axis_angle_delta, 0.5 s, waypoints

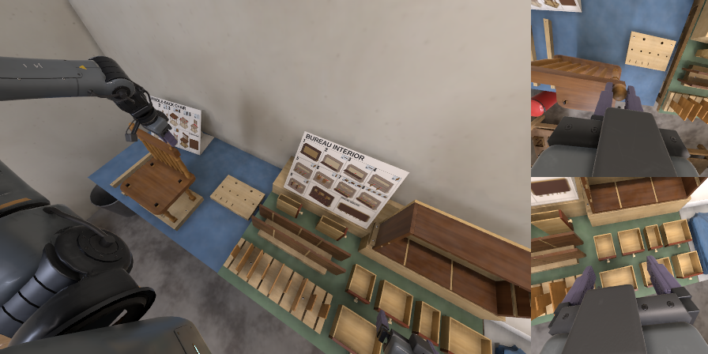R 410 -248 386, 60 -3 -80, 19 -97 17, 94. L 295 676 470, 17 4 -98, 26 -97 1, 26. Base. Head 46 57. Camera 209 50 996, 38 39 -84, 72 -69 0

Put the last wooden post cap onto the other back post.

right position: 0.0 0.0 0.0
left position: -0.2 0.8 -0.3; rotation: 0.92 -0.29 0.27 0.2; gripper: 0.0
head: 0.1 0.0
